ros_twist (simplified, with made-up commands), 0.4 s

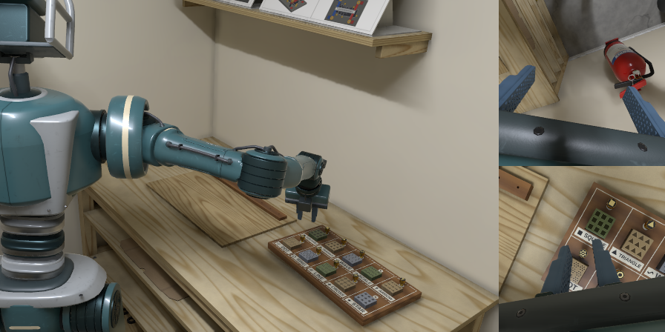R 209 -657 986, 40 -14 -90, -32 -95 1, 27. L 316 156 1373, 0 0 -100, 0 100 0, 110. Base. Camera -1032 -379 1688, 91 -8 -41, -7 -100 5

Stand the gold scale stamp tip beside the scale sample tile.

right_twist: {linear: {x: 0.208, y: 0.110, z: 0.005}, angular: {x: -0.01, y: -0.03, z: -0.07}}
right_gripper: {position: 0.027}
left_twist: {linear: {x: 0.000, y: 0.000, z: 0.000}, angular: {x: 0.00, y: 0.00, z: 0.00}}
left_gripper: {position: 0.110}
cmd_vel: {linear: {x: 0.000, y: 0.000}, angular: {z: 0.000}}
